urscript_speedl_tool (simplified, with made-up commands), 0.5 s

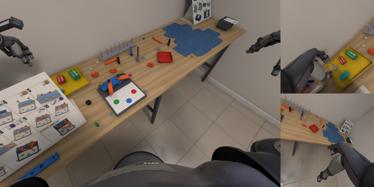R 429 267 320, 0 100 0, -14 0 99, 96, tips 15 -12 123, 21 106 124, 4 106 125, -13 107 122, -28 104 102. L -503 341 414, 0 100 0, 50 0 -87, 34, tips 15 -22 124, 24 -71 125, 6 -72 126, -10 -40 66, -22 -39 59. Base. Camera 1394, 0 83 56, 100 0 0

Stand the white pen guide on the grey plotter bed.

right: speedl(in_tool([0.000, 0.000, 0.000, 0.00, 0.00, 0.00]), a=5)
right: rq_move(0)
right: set_thumb([0.000, 0.000, 0.000])
right: set_index([0.000, 0.000, 0.000])
right: set_middle([0.000, 0.000, 0.000])
right: set_ring([0.000, 0.000, 0.000])
right: set_little([0.000, 0.000, 0.000])
left: speedl(in_tool([-0.237, -0.086, -0.068, 0.01, 0.00, -0.48]), a=5)
left: rq_move(164)
left: set_thumb([0.000, 0.000, 0.000])
left: set_index([0.000, 0.000, 0.000])
left: set_middle([0.000, 0.000, 0.000])
left: set_ring([0.000, 0.000, 0.000])
left: set_little([0.000, 0.000, 0.000])
set_base([0.000, 0.000, 0.000])
